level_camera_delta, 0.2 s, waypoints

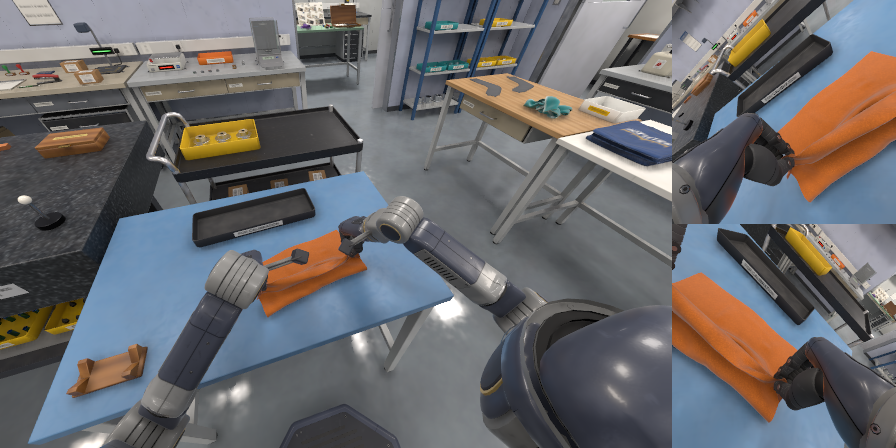R 38 523 404, -1 100 0, -57 -1 82, 0, tips 16 38 123, 22 50 126, 4 44 124, -12 47 121, -28 49 110. L -178 516 302, 0 100 2, 42 2 -91, 0, tips 16 -37 123, 22 -49 125, 4 -44 124, -12 -47 122, -28 -49 109. Base. Camera 1378, 0 72 70, 100 0 0

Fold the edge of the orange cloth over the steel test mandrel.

R494512511502501500500t505538477i496472485m501490494r500500500l500500500 L493515511501500501500t505461476i495527485m501510494r500500500l500499500 B500500500
